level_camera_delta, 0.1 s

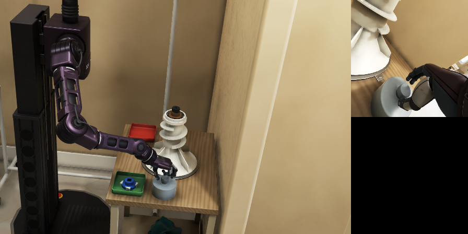R 66 1126 1485, 17 98 3, 96 -17 21, 42, tips 13 12 105, 20 67 105, 6 67 106, -8 34 56, -18 33 49. Base. Camera 1208, 5 50 87, 100 -10 0

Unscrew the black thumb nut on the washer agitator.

R500467499500501498499t500500500i500500500m500500500r500500500l501500501
